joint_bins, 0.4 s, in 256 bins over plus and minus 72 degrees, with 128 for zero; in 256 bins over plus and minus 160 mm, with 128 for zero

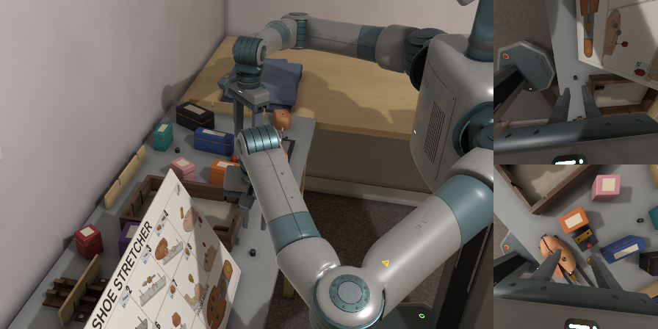R joints 78 51 -74 120 -94 100 35, 523 -258 109, 0 0 -100, 53 -85 0, 73. L joints 71 40 -65 119 88 -91 157, 520 114 119, -1 -30 -95, 99 -14 3, 29. Torso joints 675. Base. Camera 587 1064 905, -4 -83 -55, -100 4 2

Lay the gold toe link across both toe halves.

129 125 127 121 126 128 82 145 125 125 125 126 125 132 129 57 128 128 128 128
